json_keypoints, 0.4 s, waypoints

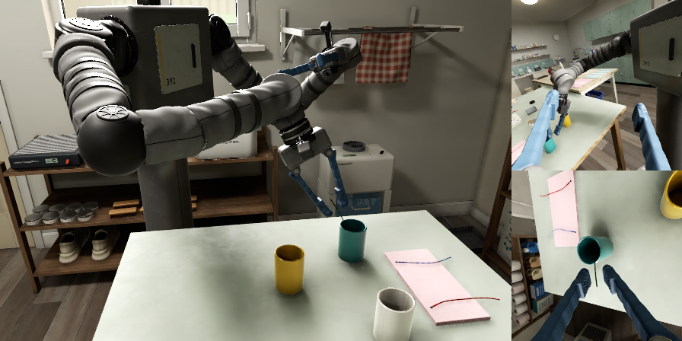R 558 -118 904, 46 10 -88, -69 -58 -43, 22. L 374 164 1142, -25 -96 -7, -90 26 -36, 124. Camera 735 -825 1279, -42 82 -38, 89 45 -2
{"right": {"points": [503.3, -130.1, 1009.6, 572.6, -105.6, 912.5, 543.6, -129.7, 894.7]}, "left": {"points": [404.1, 280.2, 1149.7, 309.0, 183.3, 1115.8, 438.1, 145.5, 1167.3]}}

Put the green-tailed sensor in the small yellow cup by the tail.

{"right": {"points": [503.6, -130.6, 1010.1, 564.9, -112.5, 908.0, 551.0, -124.1, 899.6]}, "left": {"points": [404.1, 280.2, 1149.8, 309.0, 183.3, 1115.8, 438.1, 145.6, 1167.4]}}
